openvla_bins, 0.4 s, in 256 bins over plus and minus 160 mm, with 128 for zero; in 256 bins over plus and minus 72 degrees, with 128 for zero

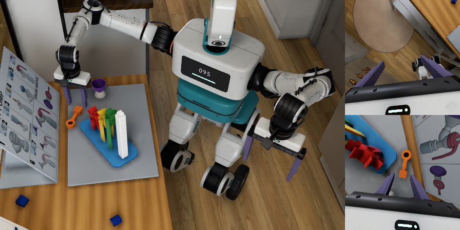R -383 -48 1716, -4 65 76, -96 -22 14, 55. L 283 151 1269, -4 65 76, -86 -40 30, 128. Base. Camera 1352, 4 -65 -76

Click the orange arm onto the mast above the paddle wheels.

127 133 134 128 129 129 110 128 128 128 128 128 128 255 128 128 128
